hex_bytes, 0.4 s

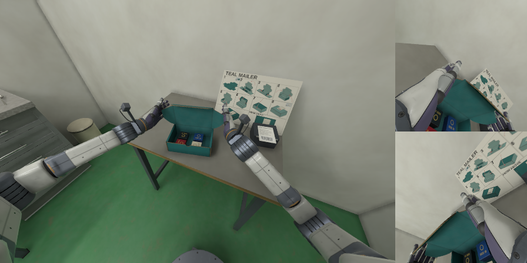R 56 357 485, -83 6 55, 56 8 83, 30, tips 55 104 75, 27 143 97, 4 153 102, -18 145 97, -40 125 83. L -115 357 513, 97 6 23, 24 -8 -97, 29, tips 56 -104 74, 27 -143 97, 5 -153 102, -17 -145 97, -40 -125 83. Base. Head 0 43. Camera 1342, 0 68 73, 100 0 0

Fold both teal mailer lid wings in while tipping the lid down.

7FA790850772818813B088008008008008008008008008008008008008017E08207F58768568977FC806B0F8008008008008008008008008008008008007F5818818800800800800800
